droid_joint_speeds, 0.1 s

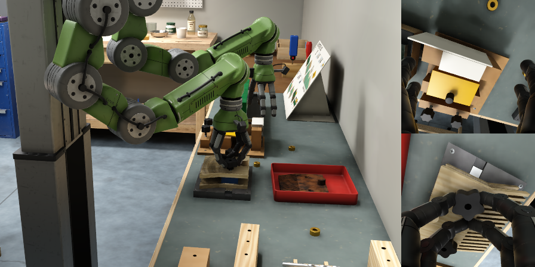R joints -40 -21 60 75 118 150 -49, 362 41 90, 0 1 -100, -89 -46 0, 23, tips 19 -19 146, 18 20 147, -18 6 142, -18 -6 142. L joints 30 -15 76 53 62 -151 141, 443 406 144, 0 0 -100, 32 -95 0, 126, tips 18 74 147, 18 -74 147, -18 -74 147, -18 74 147. Torso joints 791. Base. Camera 444 -1295 620, -11 94 -32, 99 12 1

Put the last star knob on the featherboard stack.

[0.02, 0.04, 0.02, -0.09, 0.08, -0.09, 2.14, 0.94, 0.000, 0.000, 0.000, 0.000, -0.004, -0.010, 0.000, 0.000, 0.000, 0.000, 0.000, 0.000, 0.00, 0.00, 0.00, 0.00, 0.00, 0.00, 0.00, 0.00, 0.000, 0.000, 0.000, 0.000, 0.000, 0.000, 0.000, 0.000, 0.000, 0.000, 0.000, 0.000, 0.001, 0.000, 0.000, 0.00]
